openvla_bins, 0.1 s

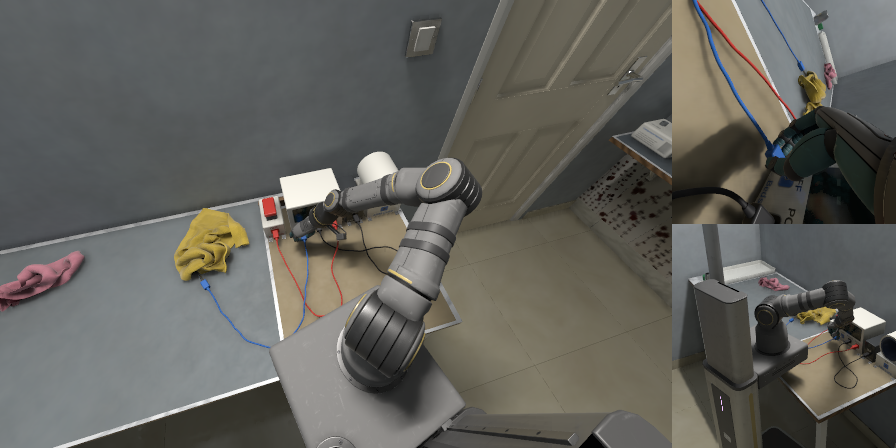R -107 43 873, -10 31 95, -95 26 -19, 13, tips 14 25 104, 18 51 105, 4 50 105. Base. Head -30 54. Camera 777, 0 -58 -81

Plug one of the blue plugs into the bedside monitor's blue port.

128 127 129 128 128 128 1 128 128 128 128 128 128 128 128 128 128 128 128 128 128
